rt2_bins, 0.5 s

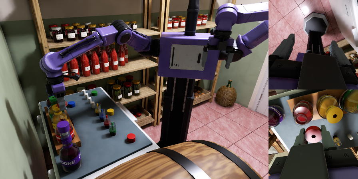R 527 -585 1068, -1 0 -100, -76 -65 1, 40. L 321 103 1239, 0 0 -100, 0 -100 0, 94. Base. Camera 1153 -123 1522, -87 -16 -47, -18 98 0

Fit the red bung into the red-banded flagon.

0 144 132 115 129 129 130 202 128 128 128 128 128 128 0 128 128 128
